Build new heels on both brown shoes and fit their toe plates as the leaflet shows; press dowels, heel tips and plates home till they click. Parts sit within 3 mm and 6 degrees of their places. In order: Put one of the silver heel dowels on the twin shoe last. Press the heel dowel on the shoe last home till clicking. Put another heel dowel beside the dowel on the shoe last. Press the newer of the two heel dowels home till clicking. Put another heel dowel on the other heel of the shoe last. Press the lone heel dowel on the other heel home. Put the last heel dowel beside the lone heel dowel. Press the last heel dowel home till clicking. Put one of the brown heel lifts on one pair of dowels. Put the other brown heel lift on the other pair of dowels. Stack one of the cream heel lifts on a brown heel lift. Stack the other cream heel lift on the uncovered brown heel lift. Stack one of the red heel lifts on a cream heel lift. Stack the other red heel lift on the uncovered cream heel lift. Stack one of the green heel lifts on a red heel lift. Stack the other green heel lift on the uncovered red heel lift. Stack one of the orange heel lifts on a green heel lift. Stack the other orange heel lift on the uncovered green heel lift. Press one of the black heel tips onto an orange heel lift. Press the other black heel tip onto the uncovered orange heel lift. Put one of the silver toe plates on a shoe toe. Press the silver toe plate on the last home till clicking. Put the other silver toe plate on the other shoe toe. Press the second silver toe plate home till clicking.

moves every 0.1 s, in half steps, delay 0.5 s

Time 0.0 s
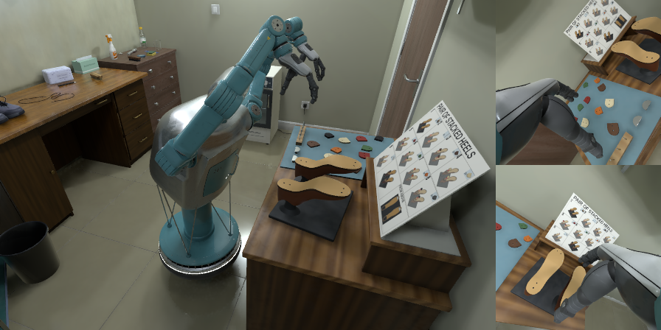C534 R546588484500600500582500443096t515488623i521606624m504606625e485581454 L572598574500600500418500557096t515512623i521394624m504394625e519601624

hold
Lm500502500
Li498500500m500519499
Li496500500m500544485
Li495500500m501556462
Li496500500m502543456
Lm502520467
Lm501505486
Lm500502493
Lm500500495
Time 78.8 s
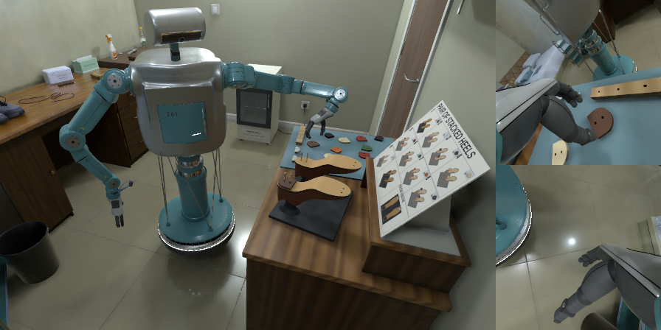C534 R337767527477586546521550416096t515488623i521606624m504606625e321645513 L589669569499600500592501540061t515491625i524415626m507415625e550616601

L500518500
L500512500
L500506500
hold
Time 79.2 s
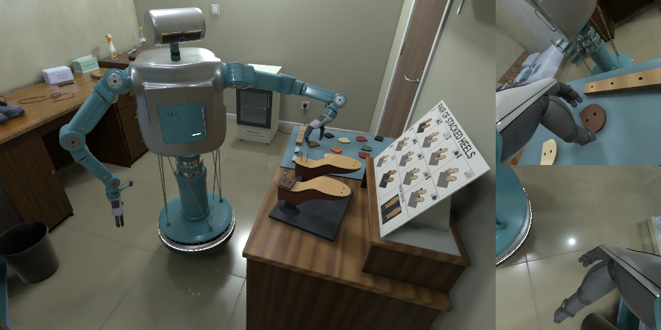C534 R337766527477586546521550416096t515488623i521606624m504606625e321645513 L589678570499600500592501540061t515491625i524415626m507415625e550616600

hold
Lt500496500i500504500m500505500
hold
Li500504500
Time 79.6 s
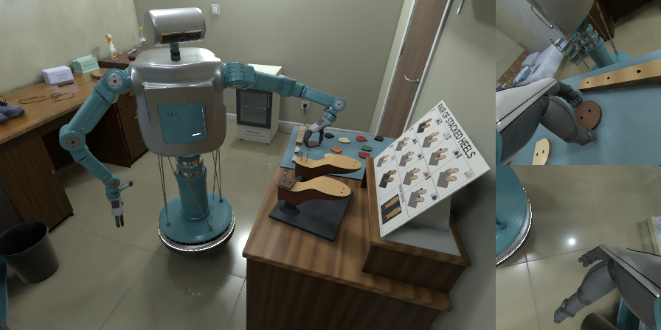C534 R337766527477586546521550416096t515488623i521606624m504606625e321645513 L589682570499600500592501540061t515491625i524415626m507415625e551618599

Li500505500m500505500
Lt500496500i500505500m500505500
Lt500501500i500505500m499500500
Lt500499500i499501500m500501500
Lt500495499i499502499m500502499
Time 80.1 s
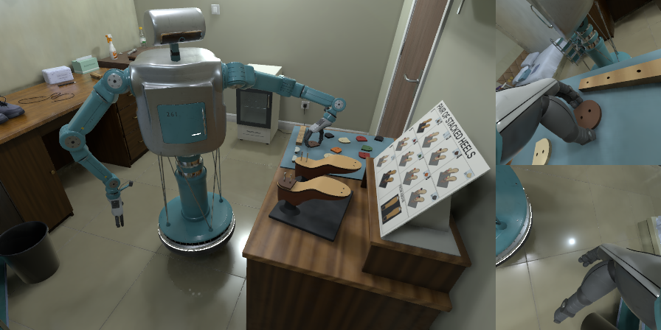C534 R337767527477586546521550416096t515488623i521606624m504606625e321645513 L589682570500600500592500540057t515490625i524418626m507419625e551618599

hold
Lt501494500
L500490500t501494500i500503500m500503500
L500468500
L495450483500498500500
L486446453500494500500
L477444425500488500500e499492506
L471438405500484500500t499494500e504492499
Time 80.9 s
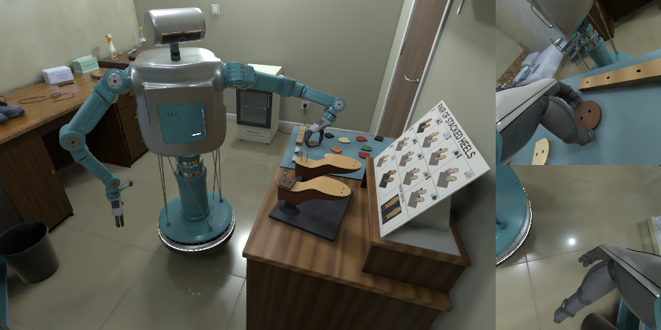C534 R337767527477586546521550416096t515488623i521606624m504606625e321645513 L589682570500600500592500540055t515490624i524421625m506421625e551618599

L468434397500480500500e507492493
L468432395498478502500e511496486
L468430395498476502500e516490481
L468430395498474502500
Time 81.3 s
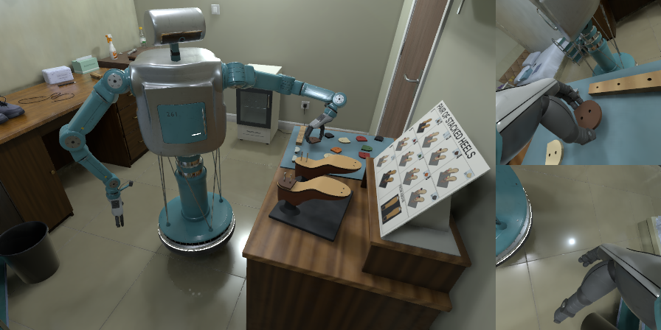C534 R337766527477586546521550416096t515488623i521606624m504606625e321645513 L588674566500600500591500542054t516490624i524421625m506422625e550616601

L467432394500474502500
L467432392498472502500
L467434390498472500500
L467438390498474500500
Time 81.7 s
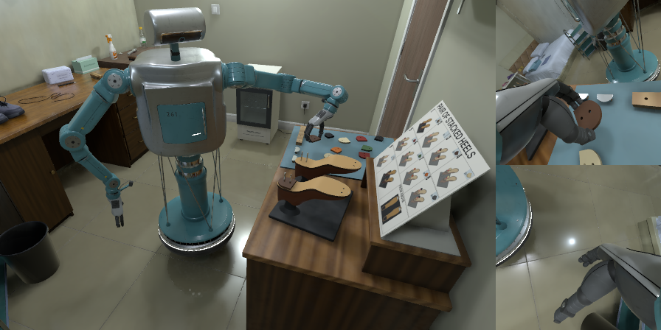C534 R337767527477586546521550416096t515488623i521606624m504606625e321645513 L582661545500600501585499553054t515490624i524421625m506422625e551614600

L466448388498476502500
L464462384498476502500
L463476379498478500500
L464486375498480500500
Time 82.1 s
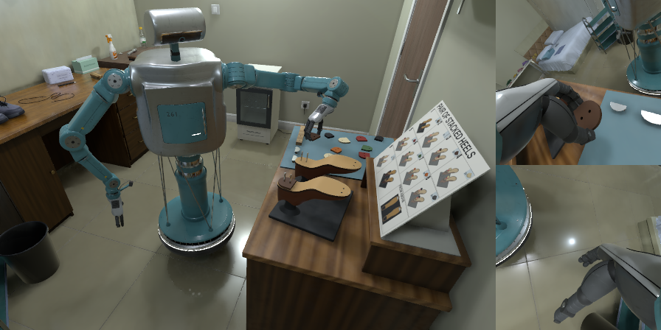C534 R337766527477586546521550416096t515488623i521606624m504606625e321645513 L575647523500600501573500568054t515490624i524421625m506421625e556611593

L469490391498484500500
L478492421498490500500
L488494455498494500500
L497498481
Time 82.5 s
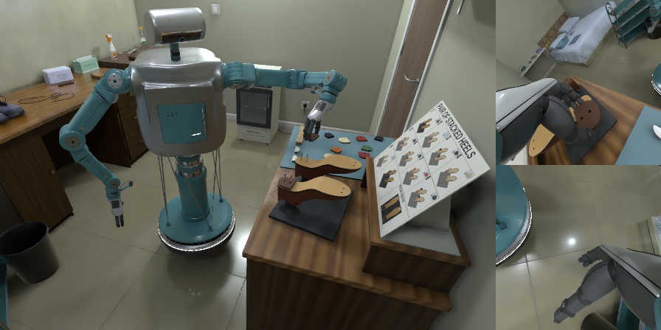C534 R337766527477586546521550416096t515488623i521606624m504606625e321645513 L567636500500600501560500580054t515490624i524421625m506421625e562604582

hold
Lt501494500
L500500500
hold
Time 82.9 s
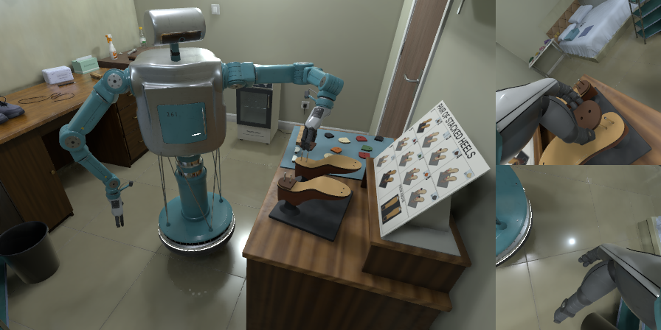C534 R337767527477586546521550416096t515488623i521606624m504606625e321645513 L560633479500600501551499586054t515490624i524421625m506421625e565592568

hold
hold
L499510516
L500520531
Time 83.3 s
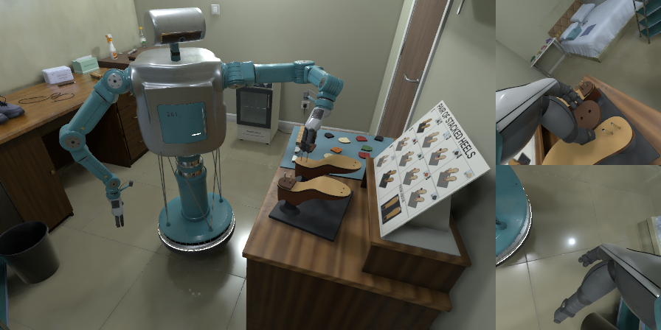C534 R337767527477586546521550416096t515488623i521606624m504606625e321645513 L560633476500600500549500587054t515490624i524421625m506421625e565591566

L501526537
L500524533500502500500
L498522520
L499520508
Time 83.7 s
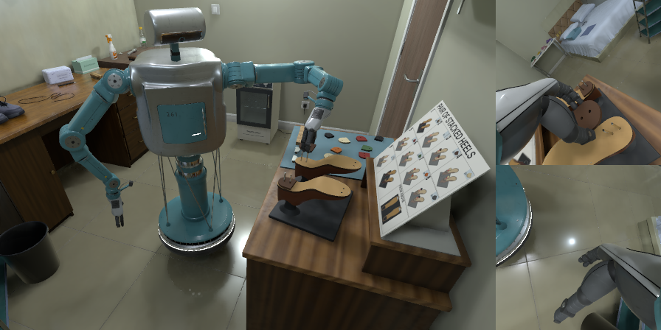C534 R337767527477586546521550416096t515488623i521606624m504606625e321645513 L560633476500600500550500587054t515490625i524421625m506422625e565591566

L500520502
L500518500
L500510500
L500504500
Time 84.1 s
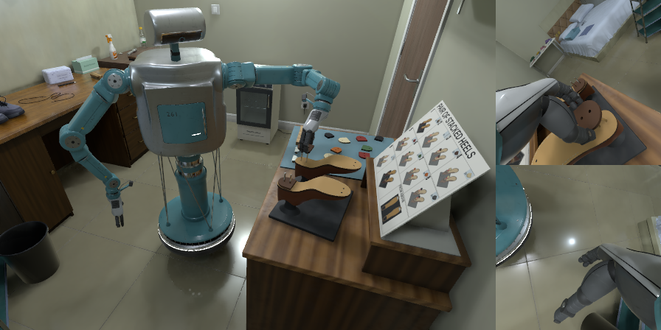C534 R337766527477586546521550416096t515488623i521606624m504606625e321645513 L560638483500600500550500587054t515490625i524421625m506422625e564596572

hold
hold
L500514500
L500526500
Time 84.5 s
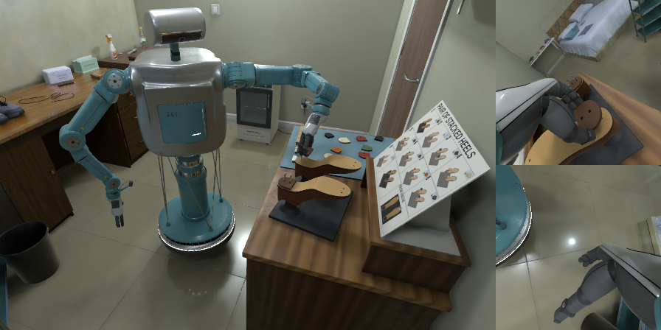C534 R337766527477586546521550416096t515488623i521606624m504606625e321645513 L560642484500600500550500586054t515490625i524421625m506422625e564597573

L500532500
L500532500
L500532500
L500528500
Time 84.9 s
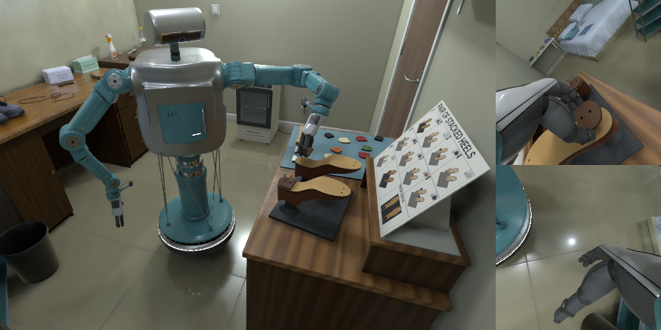C534 R337767527477586546521550416096t515488623i521606624m504606625e321645513 L560642484500600500550500586054t515490625i524421625m506422625e564597573

L500520500
L500510500t500495500i500502500
Lt500498500i500501500m500501500
Lt500501500i500499500m500499500
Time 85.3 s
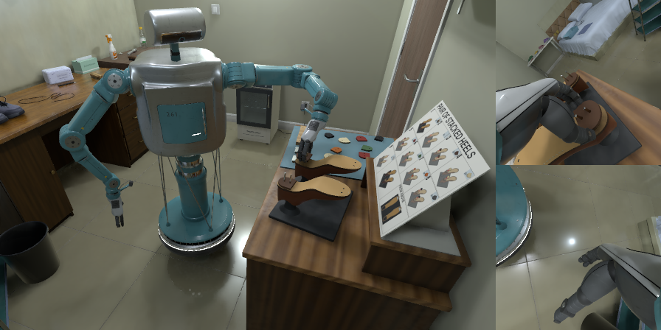C534 R337767527477586546521550416096t515488623i521606624m504606625e321645513 L560649484500600500550500586054t515490625i524421625m506422625e564598573

Lt500501500i500499500m500498500
Lt500502500i500498500m500498500
Lt500503500i500497500m500497500
hold
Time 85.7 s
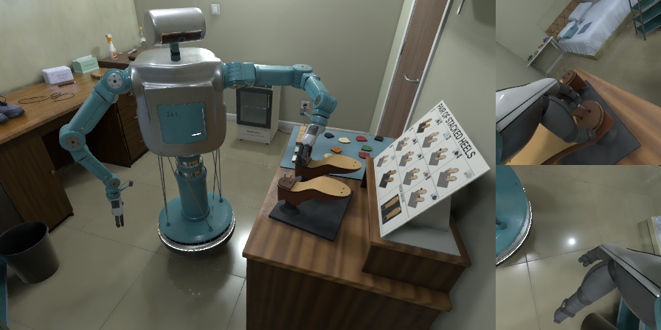C534 R337766527477586546521550416096t515488623i521606624m504606625e321645513 L560652484500600500550500586054t515490625i524421625m506422625e564598573

Lt501500500i500497500m500496500
Lt500498500
Li500498500
hold
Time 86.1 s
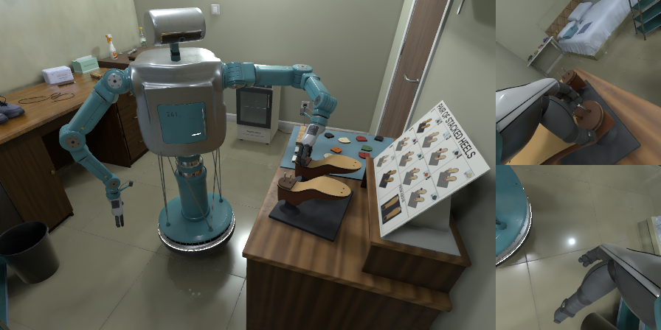C534 R337766527477586546521550416096t515488623i521606624m504606625e321645513 L560652484500600500550500586058t515492625i524419625m507419625e564598573

hold
L500474500
L500448500
L500434500
L503436505500498500500
L523446531500488500500
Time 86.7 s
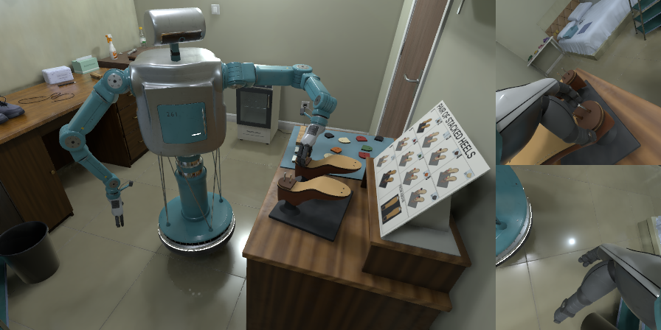C534 R337767527477586546521550416096t515488623i521606624m504606625e321645513 L560652484500600500550500586062t515492625i524415625m507415625e564598573

L547462564500474500500e486534554
L567482592500458502500e472556576
L576500605502446500500e462560583
L580518608500436500500t500496500i500502500m500502500
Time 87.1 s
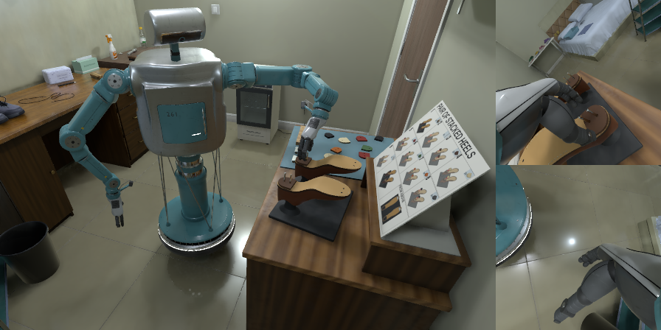C534 R337767527477586546521550416096t515488623i521606624m504606625e321645513 L560644484500600500550500586062t515492625i524415625m507415625e564598574

L579534610502428500500t500499500i500501500m500501500
L576540605502424500500t500496500i500502500m500502500
L573542601502422500500t500501500i499500500m500499500
L572544597500422500500m500499500
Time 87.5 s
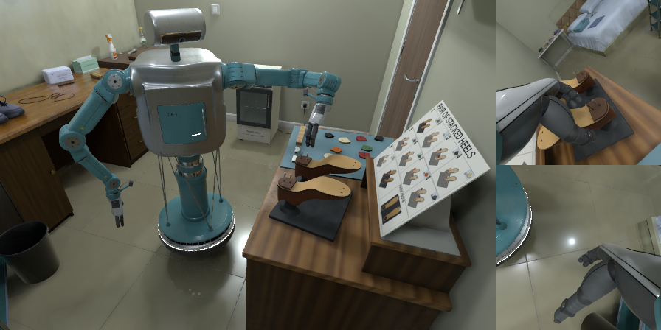C534 R337767527477586546521550416096t515488623i521606624m504606625e321645513 L568636495500600499535501594062t515492625i524415625m507415625e561605583

L570544594500424498500t500501500m500499500
L570542594500424498500m500501500e459516535
L570542594500422498500i501500500m500501500
L571546598502422500500
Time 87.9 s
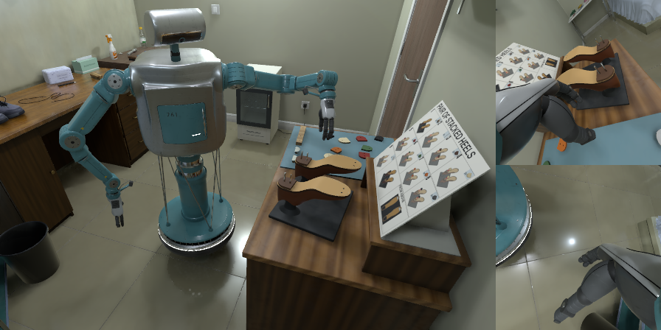C534 R337766527477586546521550416096t515488623i521606624m504606625e321645513 L585641517499600500486500599058t515490625i524416625m507416625e550617600

L573548599502422500500
L575546601500426498500
L577548604500430498500
L579548604500436498500
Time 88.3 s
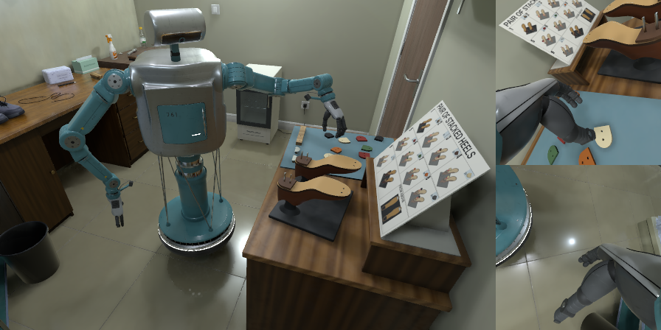C534 R337766527477586546521550416096t515488623i521606624m504606625e321645513 L600650537500600499436501577059t515490625i523416625m507416625e540623609

L575546599502444498500
L559536578502462498500
L541524552502478498500
L522512526502490498500e509492496
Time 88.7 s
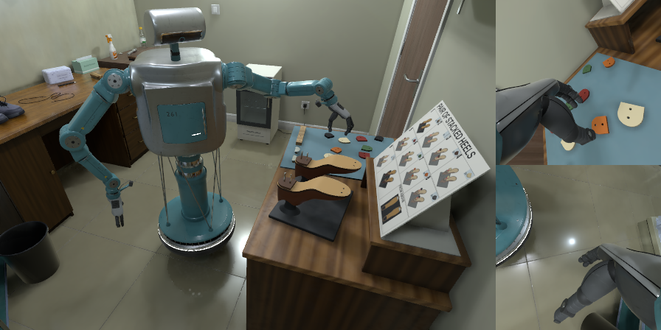C534 R337767527477586546521550416096t515488623i521606624m504606625e321645513 L615659558500600499405500531059t515490625i524416625m507417625e536626611

hold
hold
hold
hold
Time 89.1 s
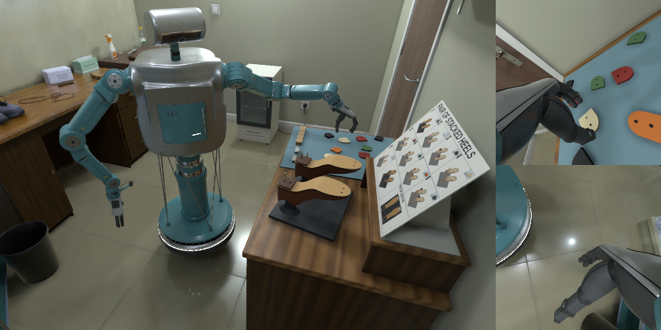C534 R337766527477586546521550416096t515488623i521606624m504606625e321645513 L629668578500600499400500493059t515490625i524416625m507417625e539628607

L502520498
L505540497
L504550499500498500500
L502548498
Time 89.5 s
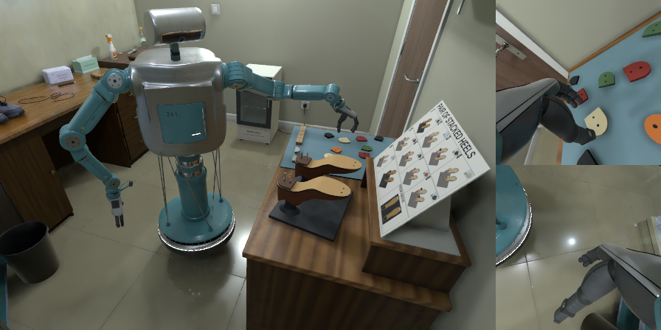C534 R337766527477586546521550416096t515488623i521606624m504606625e321645513 L632669581500600500401500488059t515490625i524416625m507417625e540627607

L500538500
L500528500
L500518500
L500512500
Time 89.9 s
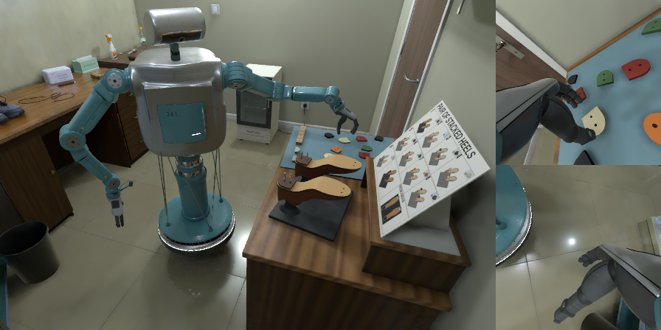C534 R337767527477586546521550416096t515488623i521606624m504606625e321645513 L632673581500600500401500488059t515490625i524416625m507417625e540628606

L500506500
hold
hold
Lt500495500i500505500m500505500
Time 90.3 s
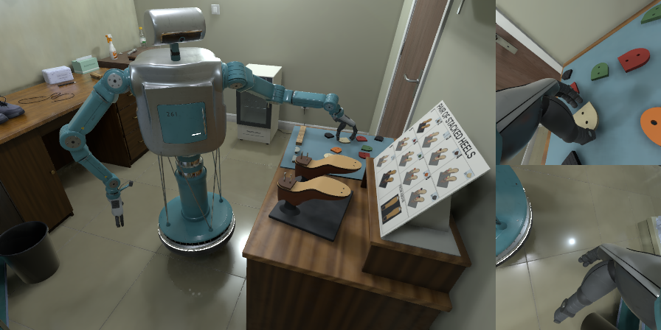C534 R337766527477586546521550416096t515488623i521606624m504606625e321645513 L633681581501600500401501487059t515490625i524416625m507417625e540631604

hold
Li500505500m500505500
Li500505500m500505500
Li500505500m500505500
Lt501500500i500501500m500501500
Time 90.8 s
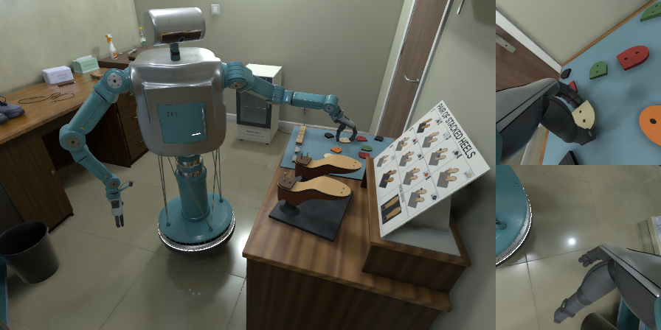C534 R337767527477586546521550416096t515488623i521606624m504606625e321645513 L633682581501600500401501487059t515490625i524417625m507417625e540631603

Lt501496500i499501500m500501500
Lt501494499m500501499
Lt501493499i499503499m500502499
hold
L500492502m500503500
L500470500
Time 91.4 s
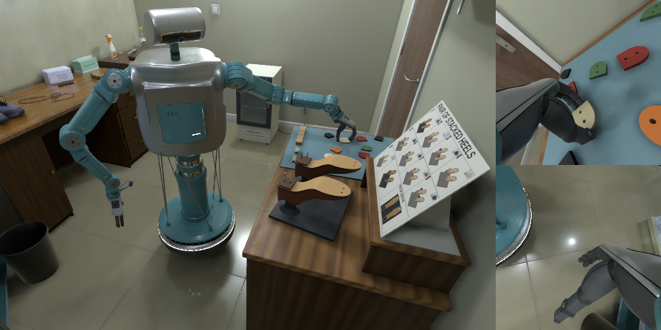C534 R337767527477586546521550416096t515488623i521606624m504606625e321645513 L633682581501600500401501488052t515489625i524423626m507423626e540631603

L489452482
L470450452500504500500
L451452424500508500500
L440448404500512500500e497496508
